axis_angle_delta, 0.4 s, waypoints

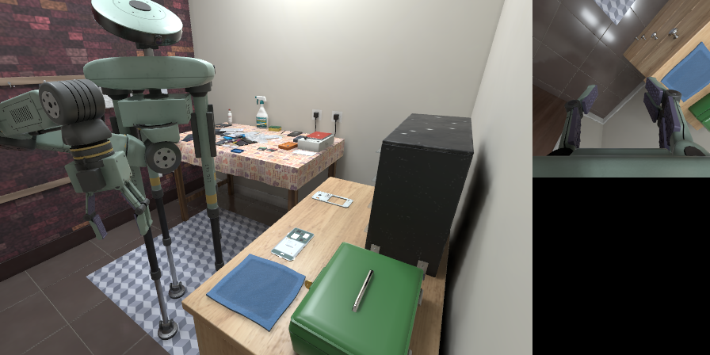R 625 -6 157, 5 11 -99, 5 99 12, 75. Camera 1114 205 451, -91 15 -39, 17 98 -1

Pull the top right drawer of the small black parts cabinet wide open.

position: 0.4 15.5 2.5; rotation: 0.86 -0.35 -0.36 23.5; gripper: 2.6
